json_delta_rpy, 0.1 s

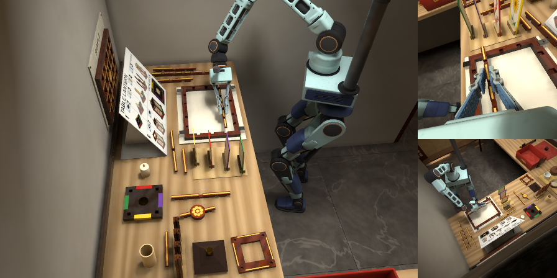R 427 280 70, -26 70 -66, 94 33 -2, 11. Base. Camera 203 1422 1173, 16 -65 -74, -97 -24 0

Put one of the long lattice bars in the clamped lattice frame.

{"arm": {"position": {"x": 0.1, "y": -0.1, "z": -4.7}, "rotation": {"roll": 0.0, "pitch": -0.2, "yaw": 0.2}, "grip": 0.00}}
